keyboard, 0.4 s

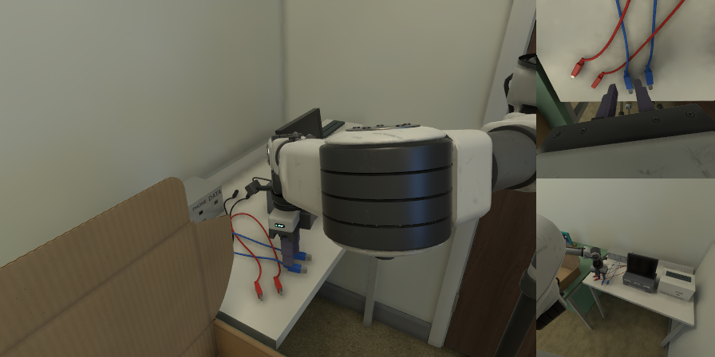R 27 473 568, 1 100 -1, 36 1 93, 30. Base. Camera 520, -2 46 89, 100 4 0

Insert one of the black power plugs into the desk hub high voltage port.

> d5 f24 w1 x4
